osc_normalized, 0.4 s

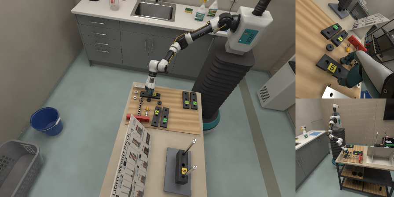R 430 -595 61, 1 -8 -100, 99 12 0, 53, tips 15 13 124, 23 80 126, 6 80 125, -10 40 66, -21 39 59. Base. Camera 1233 -491 1048, -59 -9 -80, -24 97 7

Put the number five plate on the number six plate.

[0.003, 0.000, -0.125, 0.002, 0.001, 0.007, -0.10, 0.000, 0.000, 0.000, 0.000, 0.000, 0.000, 0.000, 0.000, 0.000, 0.000, 0.000, 0.000, 0.000, 0.000, 0.000, 0.000, 0.000, 0.000]
